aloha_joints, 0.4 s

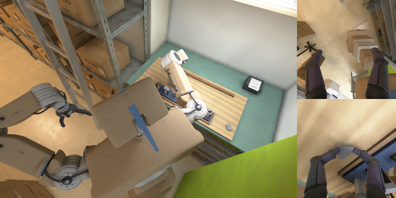R joints 103 5 129 75 54 21 28, 431 -471 41, 1 0 -100, -94 35 -1, 32, tips 0 -25 145, 0 24 146. L joints 132 39 -104 123 -84 34 -99, 318 258 255, 0 0 -100, 0 -100 0, 126, tips 0 75 146, 0 -74 147. Torso joints 543. Base. Camera -142 41 979, 47 -24 -85, -45 -89 0
[2.311, 0.682, -1.822, 2.139, -1.459, 0.586, -1.722, 1.00, 0.000, 0.075, 0.146, 0.000, -0.074, 0.147, 1.806, 0.081, 2.251, 1.310, 0.938, 0.372, 0.494, 0.25, 0.000, -0.025, 0.145, 0.000, 0.024, 0.146, 0.543, 0.000, 0.000, 0.000]

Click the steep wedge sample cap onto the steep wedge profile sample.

[2.311, 0.682, -1.822, 2.140, -1.459, 0.586, -1.721, 1.00, 0.000, 0.075, 0.146, 0.000, -0.074, 0.147, 1.986, 0.017, 2.127, 1.647, 0.984, 0.354, 0.509, 0.13, 0.000, -0.010, 0.141, 0.000, 0.003, 0.139, 0.543, 0.000, 0.000, 0.000]
